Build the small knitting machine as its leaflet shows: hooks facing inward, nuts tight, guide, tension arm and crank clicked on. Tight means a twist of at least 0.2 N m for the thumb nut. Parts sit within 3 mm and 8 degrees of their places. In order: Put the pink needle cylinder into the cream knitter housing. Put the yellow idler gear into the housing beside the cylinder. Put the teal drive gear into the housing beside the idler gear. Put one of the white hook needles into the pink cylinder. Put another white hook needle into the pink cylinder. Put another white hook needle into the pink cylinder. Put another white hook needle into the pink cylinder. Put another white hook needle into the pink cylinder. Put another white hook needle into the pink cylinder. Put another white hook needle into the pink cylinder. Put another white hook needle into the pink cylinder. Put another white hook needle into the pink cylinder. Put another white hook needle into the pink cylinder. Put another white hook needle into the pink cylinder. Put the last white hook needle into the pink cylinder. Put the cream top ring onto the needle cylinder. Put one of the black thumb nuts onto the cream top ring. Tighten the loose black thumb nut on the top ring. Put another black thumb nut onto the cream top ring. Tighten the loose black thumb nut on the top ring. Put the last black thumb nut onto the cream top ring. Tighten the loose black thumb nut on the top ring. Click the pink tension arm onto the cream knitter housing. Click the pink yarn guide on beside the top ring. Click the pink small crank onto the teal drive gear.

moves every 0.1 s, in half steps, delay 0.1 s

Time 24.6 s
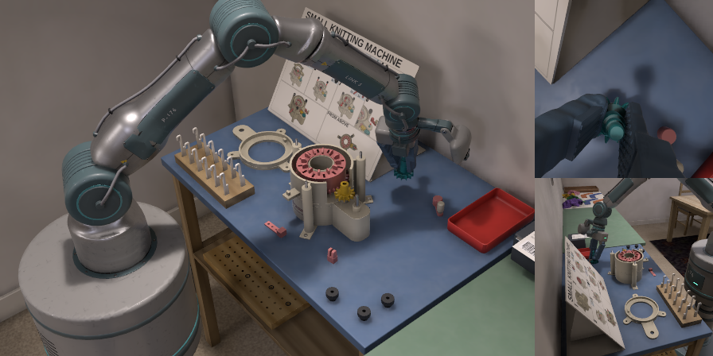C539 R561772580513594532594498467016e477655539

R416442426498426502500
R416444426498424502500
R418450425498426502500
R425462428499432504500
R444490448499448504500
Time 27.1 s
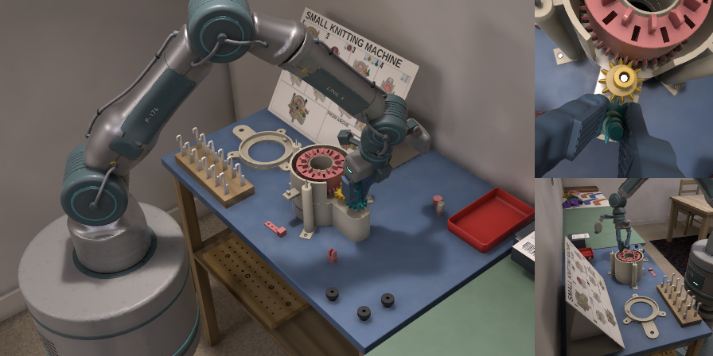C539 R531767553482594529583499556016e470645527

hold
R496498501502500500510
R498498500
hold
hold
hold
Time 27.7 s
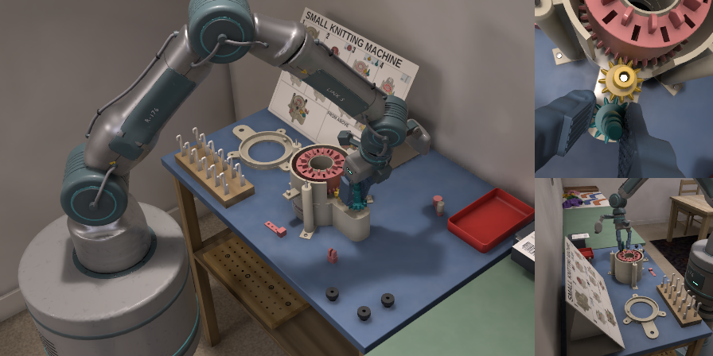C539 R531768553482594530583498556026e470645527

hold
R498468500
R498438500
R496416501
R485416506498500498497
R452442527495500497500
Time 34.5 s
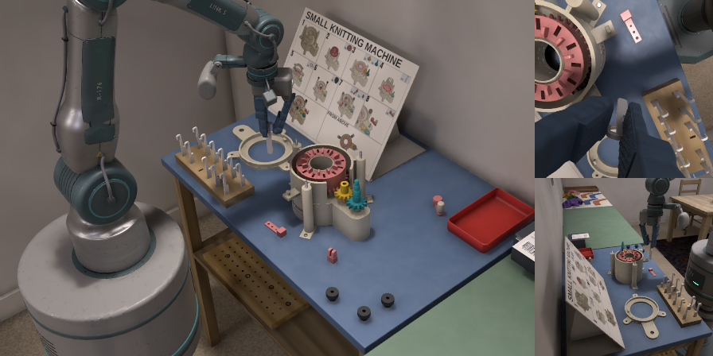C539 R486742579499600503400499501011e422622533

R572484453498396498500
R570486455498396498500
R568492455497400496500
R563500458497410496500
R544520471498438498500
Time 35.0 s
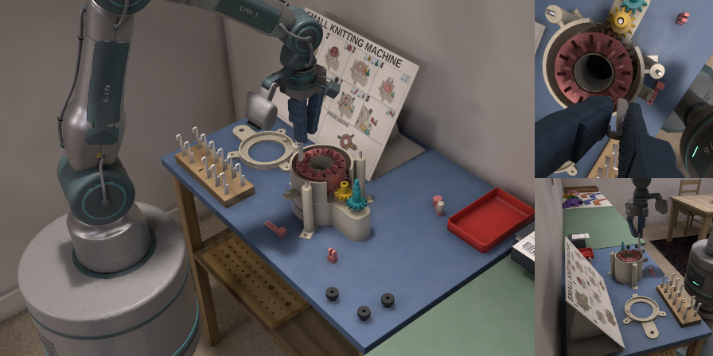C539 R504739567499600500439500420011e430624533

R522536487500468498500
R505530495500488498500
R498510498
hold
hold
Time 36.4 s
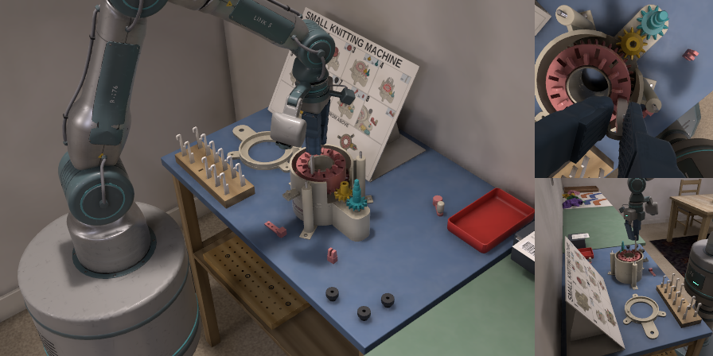C539 R509744564500600500458500409011e437626534

R498508500500498498500
R498512500
R500512500
R500510498
R498504498
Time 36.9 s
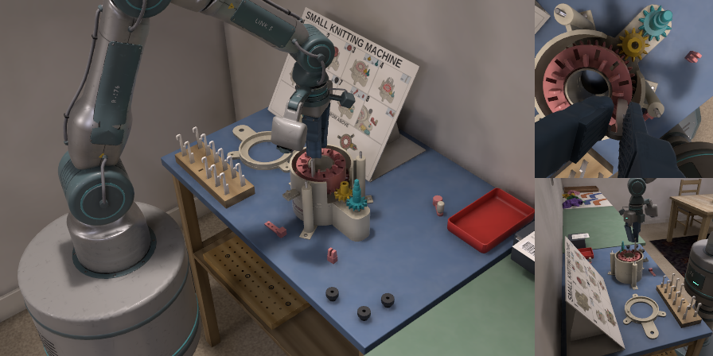C539 R509747564500600500459500409011e438626534

hold
hold
R498514500
R498530500
R498540500500498500500
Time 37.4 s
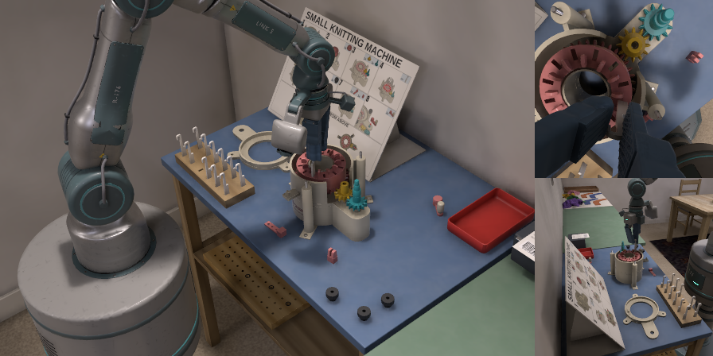C539 R509749564500600500459500409011e439627535

R498536498
R498532498
R498524500
R498514500
R498506498500500500510
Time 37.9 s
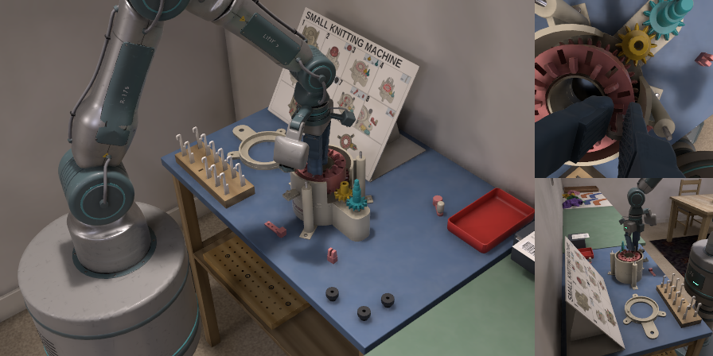C539 R509759564500600500460500408011e444630537

R498500498500500500508
R498498498
hold
hold
hold
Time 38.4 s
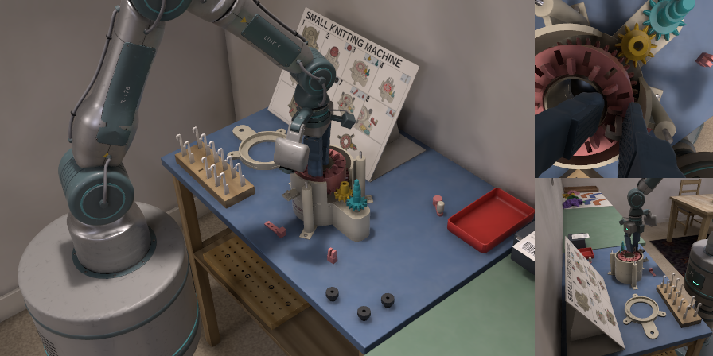C539 R509760564500600500460500408020e445630537

R496470499
R494444499500502500500
R481432507500518500500
R465442521500540500503
R443470541500568500500
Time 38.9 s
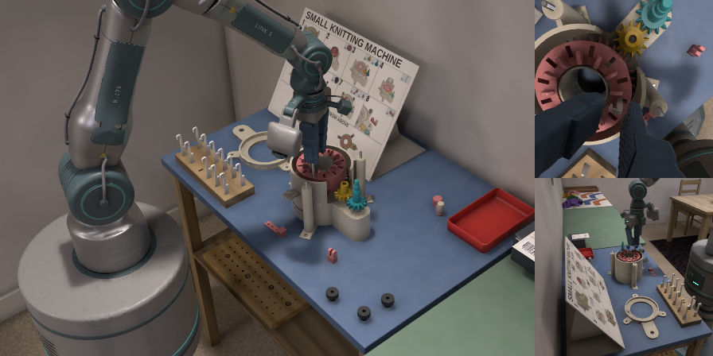C539 R507749565500600500452500412020e439627535

R425498556500592500500
R418514561500602500500
R416516561500604500500
R414516559502604502500
R414516559504604501500
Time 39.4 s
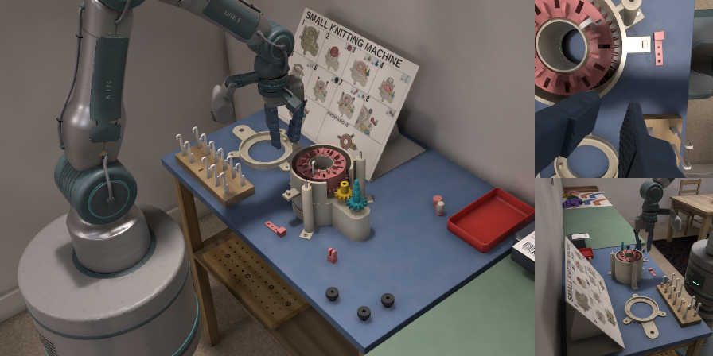C539 R490749579501600499405500470023e429624537

R416516559502604500500
R416516561502604502500
R416516561504602501500
R416516559504602501500
R416516559502604502500
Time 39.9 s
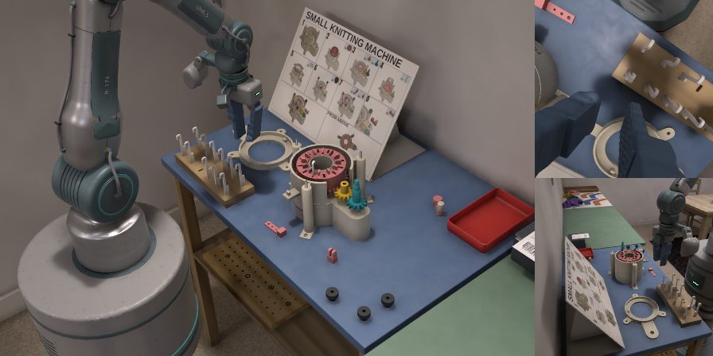C539 R466754597501600500427501568023e422624543

R416516561502604502500
R416516561502604502500
R416516559504604499500
R416516559504604499500
R416516559502602502500
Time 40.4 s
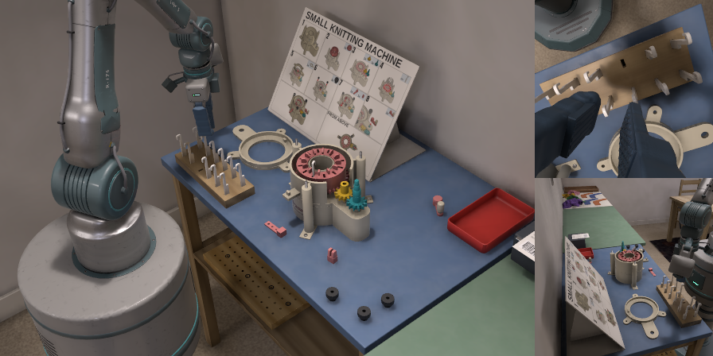C539 R446759611501600500504500600023e417625551

R420518559502600502500
R427520553502592502500
R447530536502566502500
R468538519502538502500
R487528508502516500500
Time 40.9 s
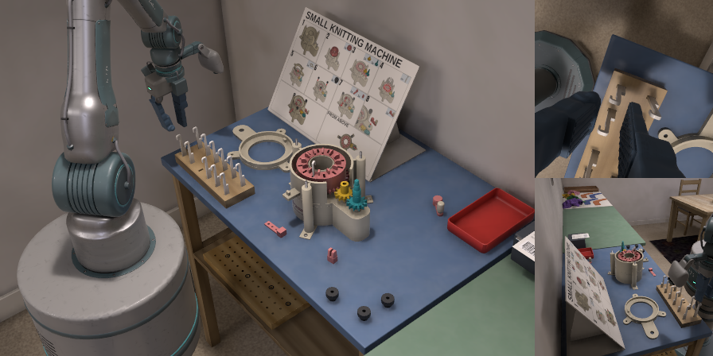C539 R426766626501600500579499562023e412629563

hold
hold
hold
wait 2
R501498496
hold
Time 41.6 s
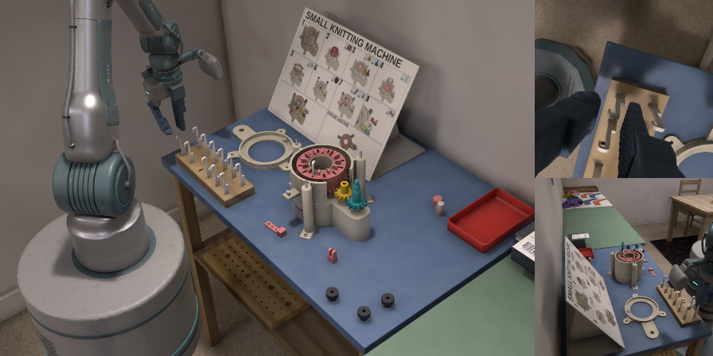C539 R425768627502600501581498559023e412631566

hold
hold
R502502498
R502508498502500502500
R502524498
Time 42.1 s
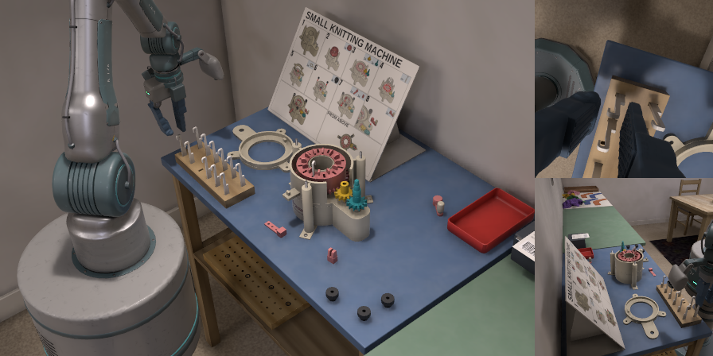C539 R426769627501600501581498559023e412631566

R502536498
R497536496
R497526494
R497512494
hold
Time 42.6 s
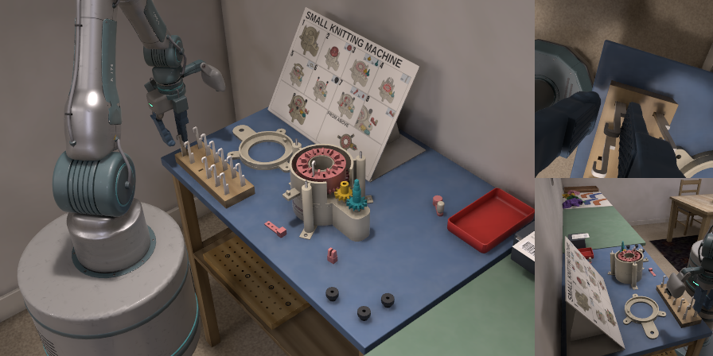C539 R426777627501600501581499559023e413634572

hold
R500496498500498500477
hold
R500498498500500500500
hold
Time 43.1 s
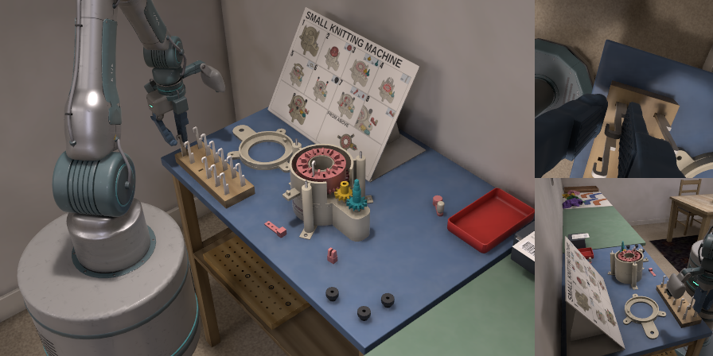C539 R426777627501600501581499559012e413634572

hold
hold
hold
hold
hold
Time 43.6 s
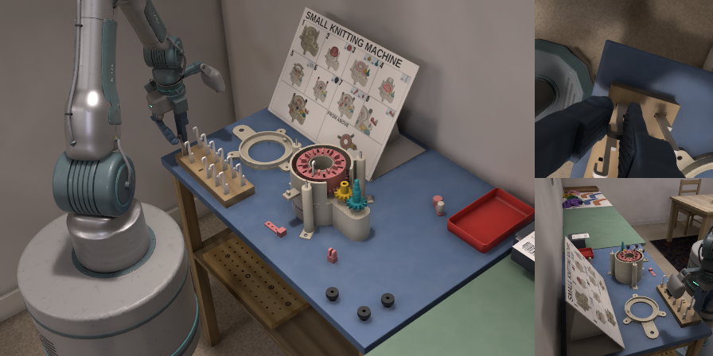C539 R426777627501600501581499559011e413635572

R500470498
R501440496500496500500
R514414486500480500500
R531406475500458500500
R551406464500434500500
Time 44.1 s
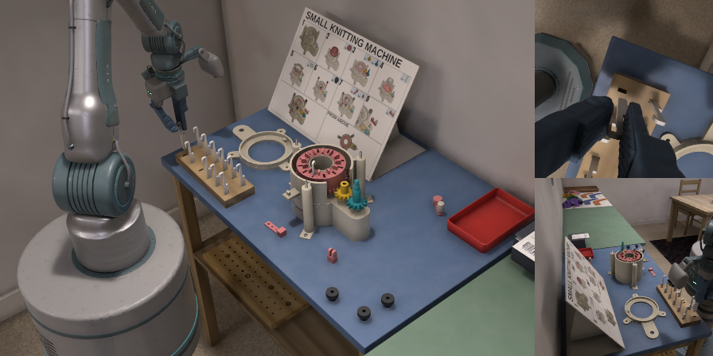C539 R428764625501600502574499567011e412630564

R566416454500414500500
R575440448500400500500
R581462443500394498500
R581474443498394498500
R580478441498394498500
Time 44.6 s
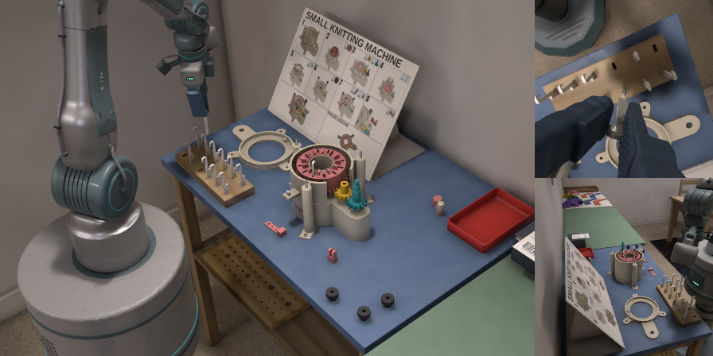C539 R446748612499600502498498600011e414623545

R581478443500394498500
R580478441500392498500
R581478443500392498500
R581480443498394498500
R582480443498394498500
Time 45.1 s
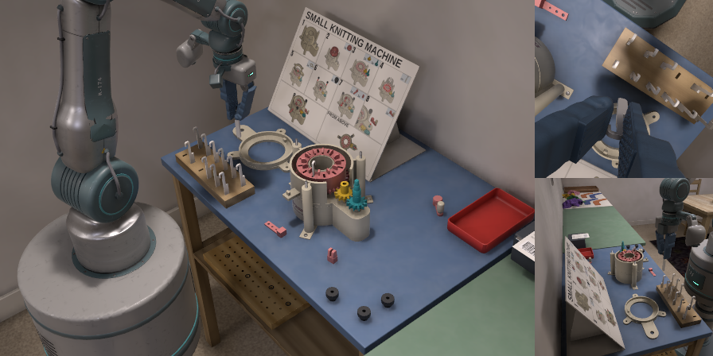C539 R465743599499600502421497562011e417622538

R581480443497392496500
R581480443499392496500
R581478443500394498500
R581478443498394498500
R581480443497392496500
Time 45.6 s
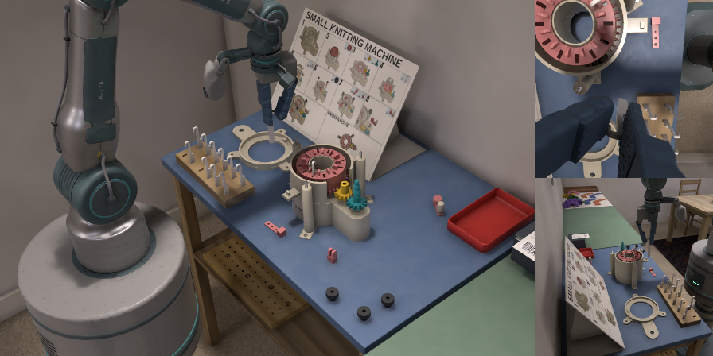C539 R488737582498600501409499459011e422622534

R581480443499392496500
R581480443500394498500
R581486445498396498500
R575500450497402496500
R553524464499428496500
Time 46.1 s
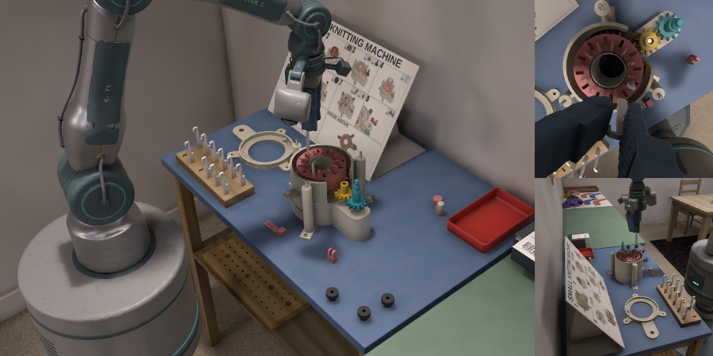C539 R507732569499600500474500404011e431624533

R529546479500460498500
R511556492500484498500
R502552498
R498530498
hold
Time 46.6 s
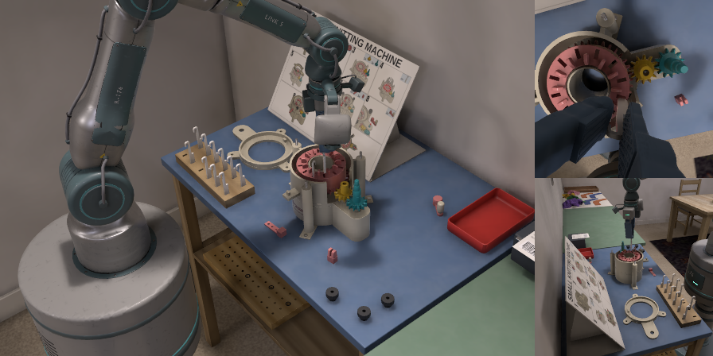C539 R515744564500600500510500400011e440627534

hold
hold
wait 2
R496498503
hold
R496498503
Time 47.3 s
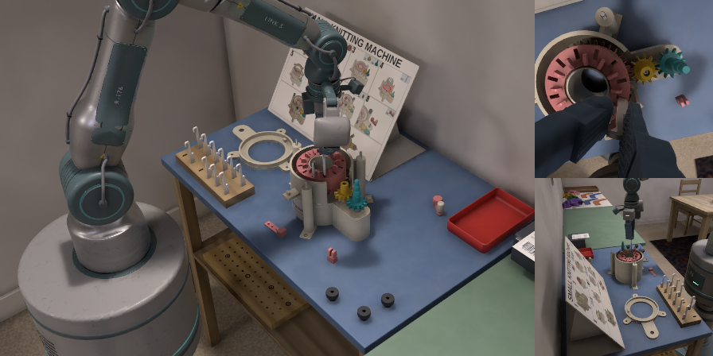C539 R515745564500600500509500400011e441628534

hold
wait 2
R498504500498498498500
R498510500
R496514501
R498512498
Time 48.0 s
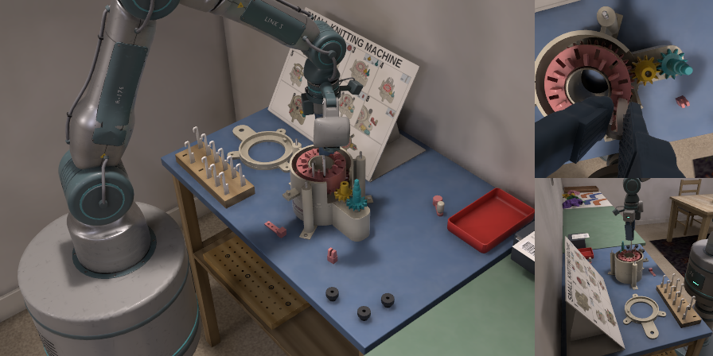C539 R515745564501600499510499401011e441628535

R498506498
hold
hold
hold
hold
R498516500
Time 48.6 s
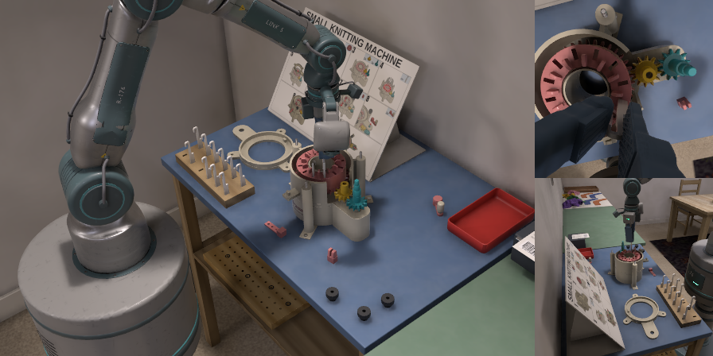C539 R515748564501600499510499401011e442628535

R498532500500498500500
R498544500
R498542500
R498536498
R498526498
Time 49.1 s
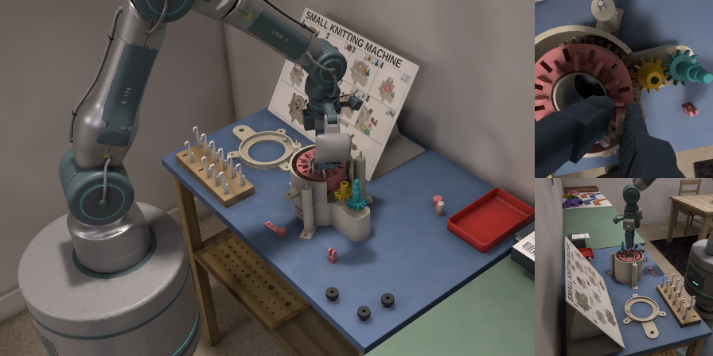C539 R515756564501600499511499401011e446631537

R498516500
R498506500500498500510
R498500498500498500508
hold
hold
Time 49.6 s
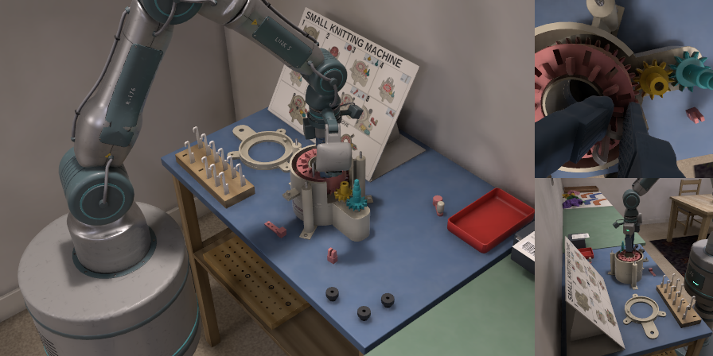C539 R515761564501600499512499401012e449632538

hold
hold
R498470498
R496442499500504500500
R485426506500520500500
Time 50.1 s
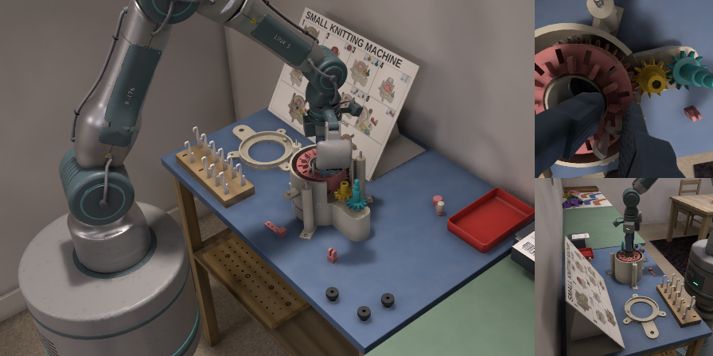C539 R515757564501600499512499401020e448632538

R471432521500540500503
R452460542500570500500
R436490556500594500500
R426508562500606500500
R424510562500608500500
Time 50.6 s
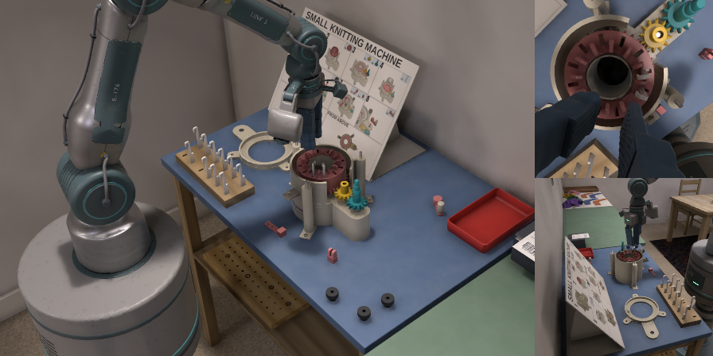C539 R504747573501600499455499411023e436626537

R424512562502608502500
R426514562502606502500
R426516562502606502500
R426516562502608502500
R426514562502608500500
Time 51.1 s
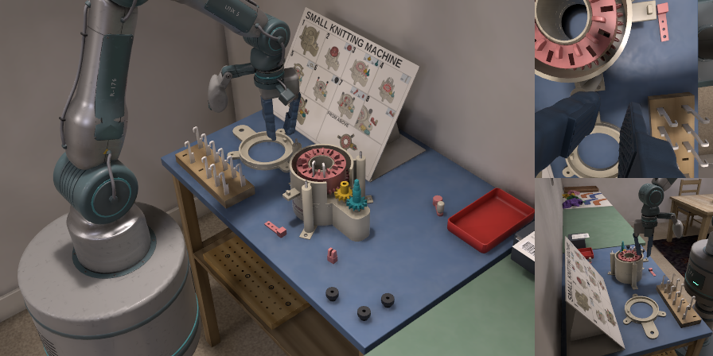C539 R485751590500600499401500489023e430625542

R426514560502608500500
R426516560504608501500
R428516561504606501500
R428514561502606502500
R426514562502608500500
